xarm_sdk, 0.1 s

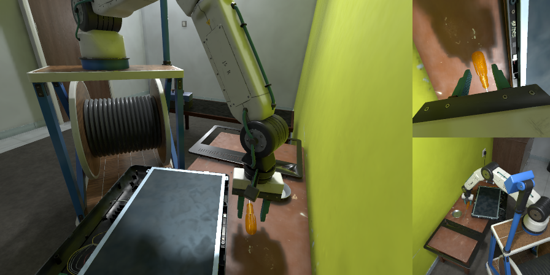R 857 281 35, 0 0 -100, -53 -85 0, 46. Camera 1162 20 426, -84 35 -42, 38 93 2
arm.set_servo_cartesian([857.3, 280.6, 35.5, -180.0, 0.0, -31.7])
arm.set_gripper_position(358)

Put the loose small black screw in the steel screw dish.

arm.set_servo_cartesian([849.4, 282.9, 69.7, -180.0, 0.0, -31.2])
